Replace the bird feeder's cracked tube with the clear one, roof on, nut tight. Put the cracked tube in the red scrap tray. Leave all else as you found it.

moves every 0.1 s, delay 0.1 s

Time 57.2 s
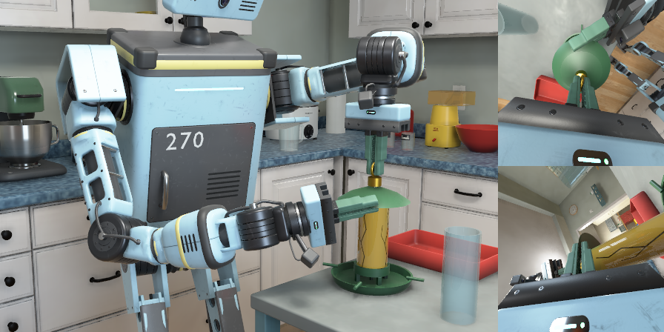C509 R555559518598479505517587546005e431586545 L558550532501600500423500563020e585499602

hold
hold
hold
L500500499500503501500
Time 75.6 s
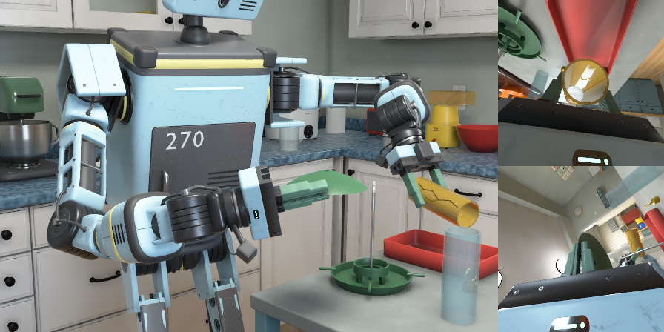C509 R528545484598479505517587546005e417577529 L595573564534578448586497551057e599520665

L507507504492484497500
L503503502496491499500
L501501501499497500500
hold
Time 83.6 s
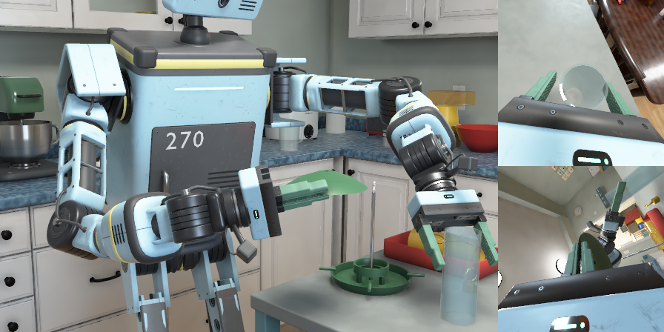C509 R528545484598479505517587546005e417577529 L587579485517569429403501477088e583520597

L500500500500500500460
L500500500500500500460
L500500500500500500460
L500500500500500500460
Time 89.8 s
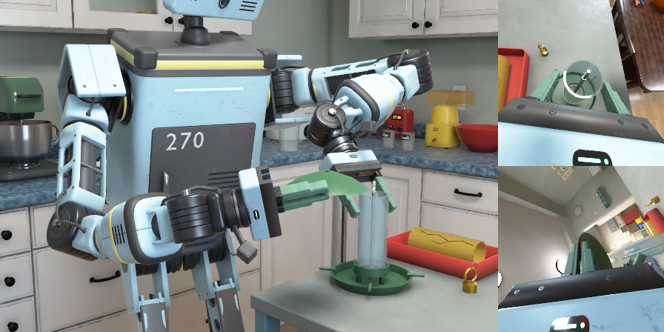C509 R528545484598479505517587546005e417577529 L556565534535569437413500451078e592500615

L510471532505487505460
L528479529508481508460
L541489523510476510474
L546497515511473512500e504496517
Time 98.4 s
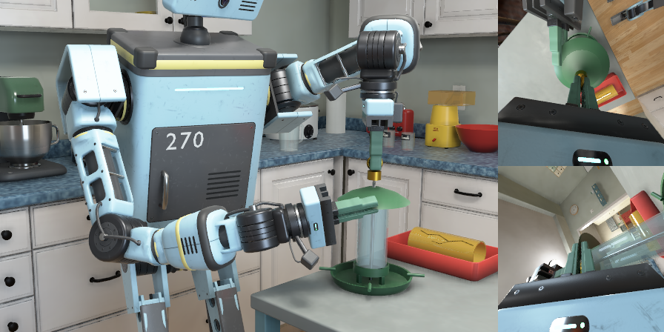C509 R555559518597478505517587547005e432586546 L558548532500600500511500599005e581486604

L500504500
L500504499
L500504500
hold
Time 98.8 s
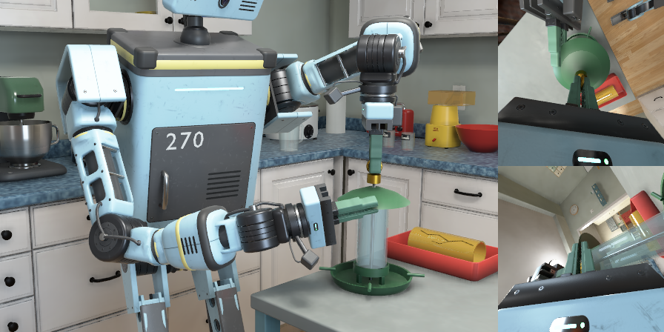C509 R555559518597478505517587547005e432586546 L558550532500600500511500599005e581487603

L501501500
hold
hold
L500501500
L500503500500503500500
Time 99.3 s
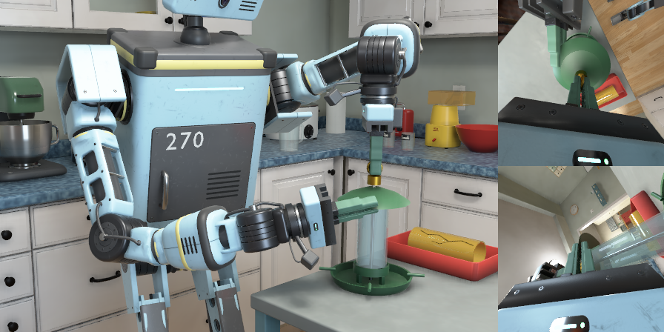C509 R555559518597478505517587547005e432586546 L558550532500600500511500599005e581487603

L500503500500522500500e501502500
L500501500500543501500
R501501500 L501501500500552501500
L501501500500553501500e503507500
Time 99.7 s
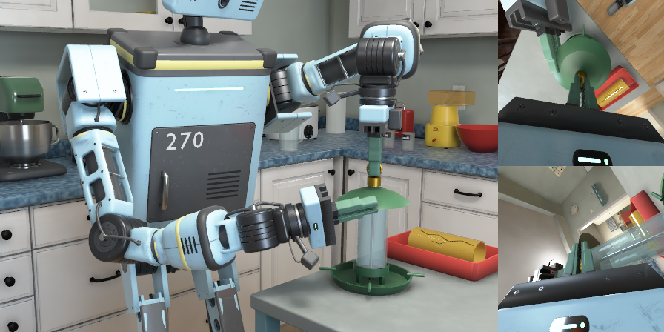C509 R555559518597478505517587547005e432586546 L558551532501600500552500586005e582489603

L501501500501553501500
L500501500501554500500
L500501500500554500500e503508500
L501501500501553501500
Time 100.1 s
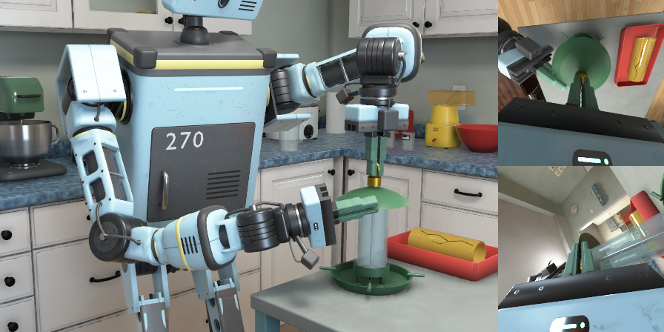C509 R555559518597478505517587547005e432586546 L558551532500600499598500521005e583492603

L501501500501553500500e501506499
L501501501500554500500
L501501500500554500500e501504499
L501501500500554500500
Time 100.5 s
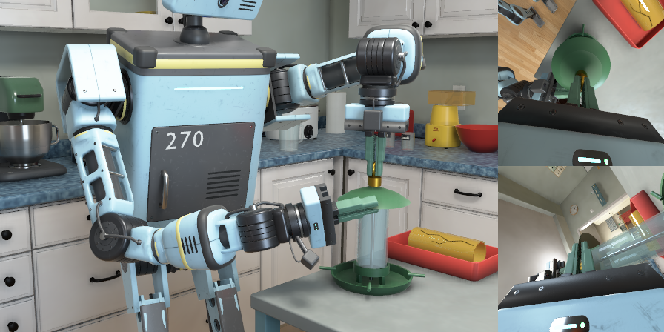C509 R555559518597478505517587547005e432586547 L558551532500600499583500444005e584495603

L501501500500553500500
L501501500500553500500e501506499
L501501500500554500500
L501501500500554500500e501504499
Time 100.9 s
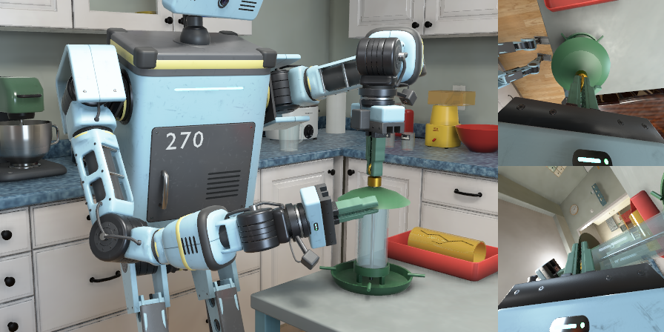C509 R555559518597478505517587547005e432586547 L558551532500600500516500401005e585498603

L501501499500554500500
L501501499500554500500
L501501499500553501500e501504501
L501501499500553500500
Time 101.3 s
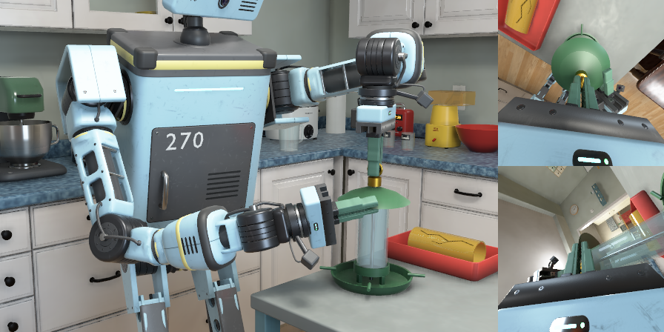C509 R555559518597478505517587547005e432586546 L558551532500600500439500420005e585500602

L501501499499554500500
L501501499499554501500e501504500
L501501499500554501500
L500501499500550501500
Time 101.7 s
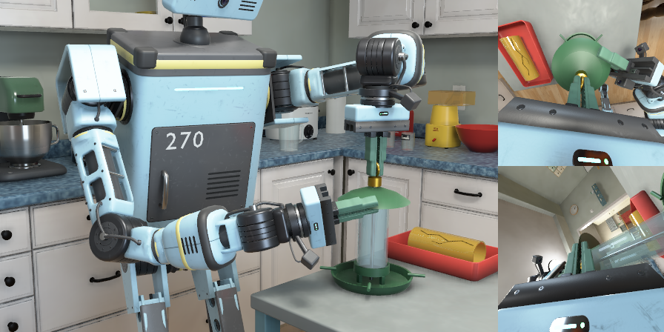C509 R555559518597478505517587547005e432586546 L558551532500600500401500489005e585502602

L500501499499531501500
hold
L500501499500502500500
hold
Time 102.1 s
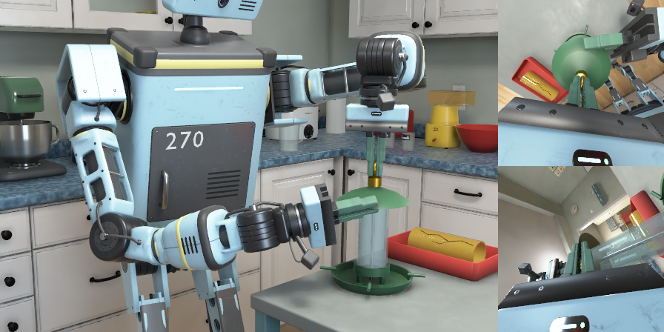C509 R555559518597478505517587547005e432586547 L558551532501600500404500527005e585503602

L500501499500500501537
hold
L501501499500499500500
L500500499
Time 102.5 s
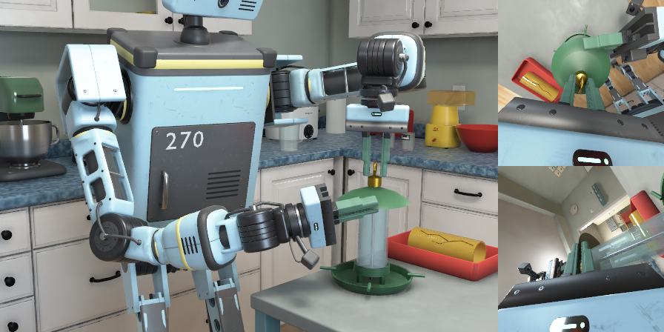C509 R555559518597478505517586547005e432586547 L558551532500600500404500527035e585503602

hold
hold
L500499500500496500500
L500500500500477500500e500494501
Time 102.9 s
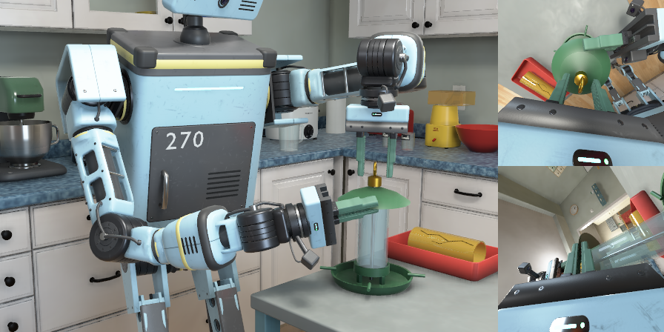C509 R555559518597478505517587547005e432586547 L558551532500600500403500526042e585503602

L500500500500456500500
L500500500500447500500
L500499500500445500500e499495501
L501500500501445500500
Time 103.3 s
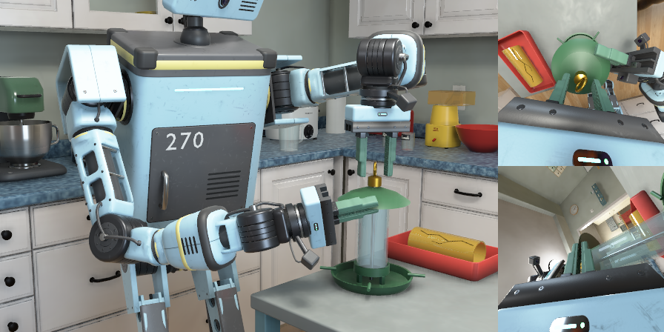C509 R555559518597478505517587547005e432586546 L558551532500600500407500463042e585501603

L500500499501445500500e498494500
L500502500501445499500
L500500500500445499500
L500500500500445500500e499494501
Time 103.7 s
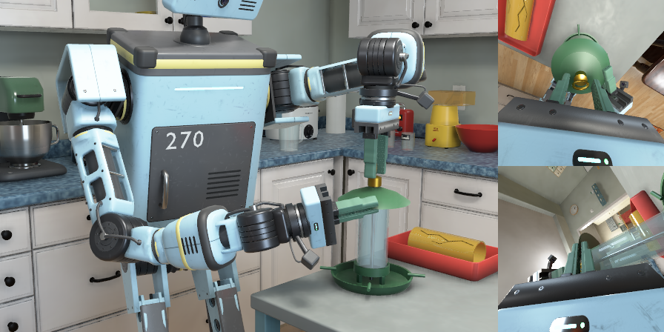C509 R555559518597478505517587547005e432586547 L558551532500600500466500406042e585499603

L501500499500445500500
L500500499501445500500e498493500
L500501500501445500500
L500499500500444500500
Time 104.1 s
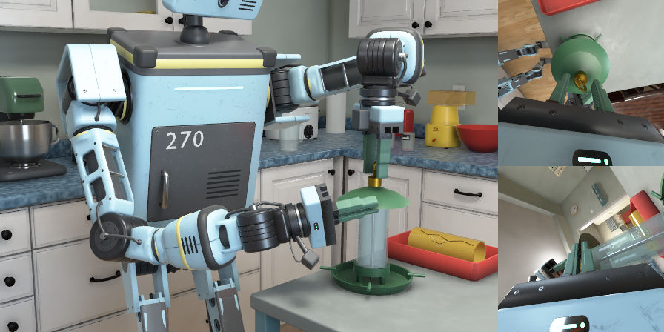C509 R555559518597478505517586547005e432586547 L558551532500600500547500412042e584496603

L500499500500445500500e498492501
L500500500500445500500
L500500500500445500500
L501501500501445500500e498493501
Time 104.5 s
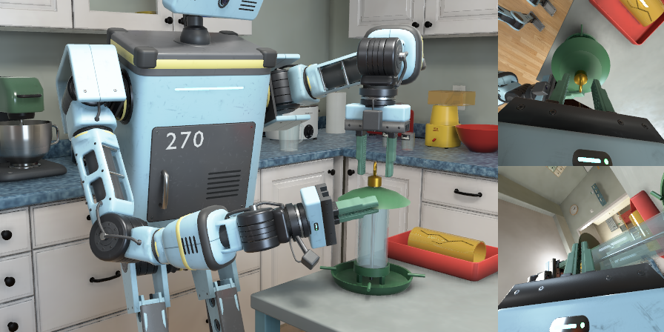C509 R555559518597478505517587547005e432586547 L558550532500600499597500476042e584494603

L501500500501444500500
L500499499500444500500
L500500500500445500500e498492502
L500500500500445500500
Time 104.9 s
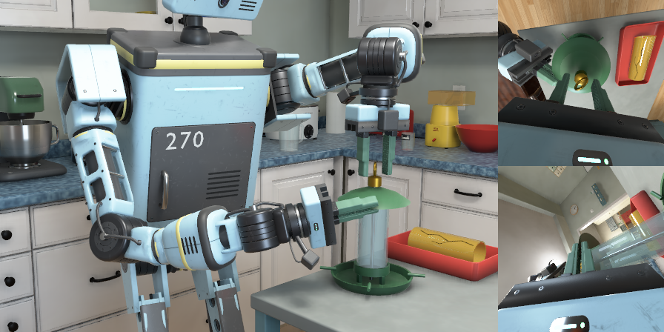C509 R555559518597478505517587547005e432586546 L558551532500600500583500556042e582490603

L500500500500445500500e496490500
L500501500500445500500
L500500499500445500500
L500500499500445500500e495490500
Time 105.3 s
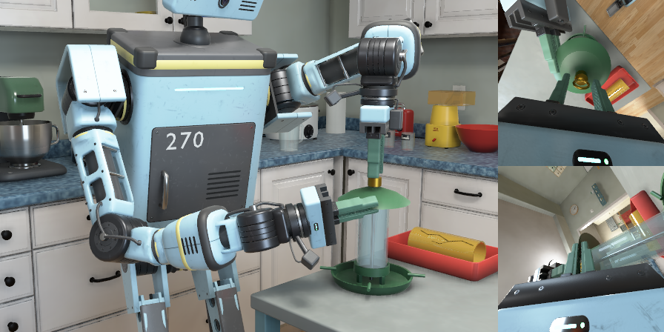C509 R555559518597478505517587547005e432586546 L558551532500600500514500599042e581487604

L500499500500445500500
L500499500500445500500
L500501500500449500500e494490499
L501501500500468500500
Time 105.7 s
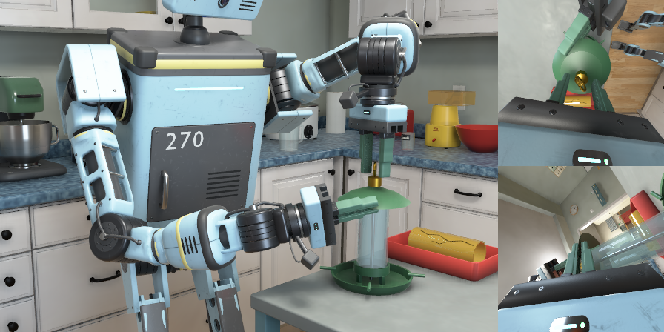C509 R555559518597478505517587547005e432586546 L558551532500600500436500577042e579482604

L500500500500489500500
hold
L500500500500501500460
L500500499500500500460
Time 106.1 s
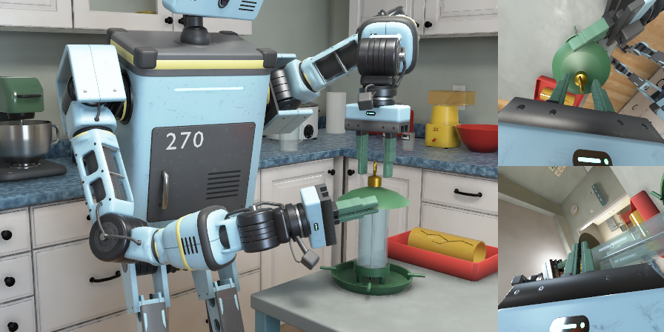C509 R555559518597478505517587547005e432586546 L558551532500600500423500564042e578482604

L501500499500500500460
hold
L501500500
hold
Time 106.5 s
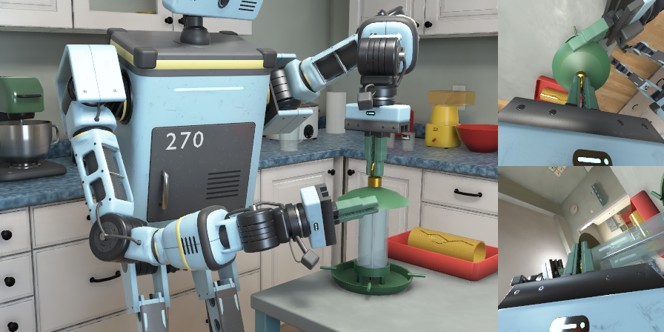C509 R555559518597478505517587547005e432586546 L558551532500600500423500564005e578482604

L501500500500504500500
L501500500500523500500
L501500499500544500500
L501500499500553500500e504509499
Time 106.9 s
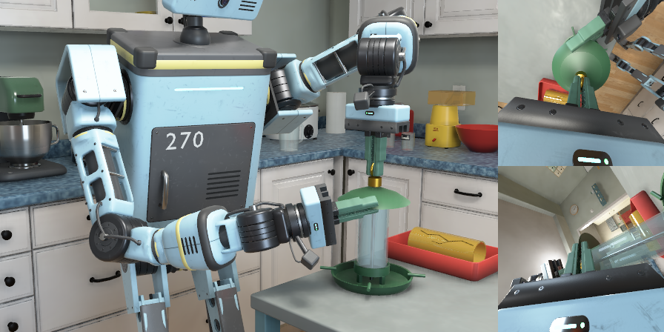C509 R555559518597478505517587547005e432586546 L558551532500600500440500580005e580484604

L501501499500555500500
L500501499500556500500
L500501499500556500500e504509500
L500501499500555500500
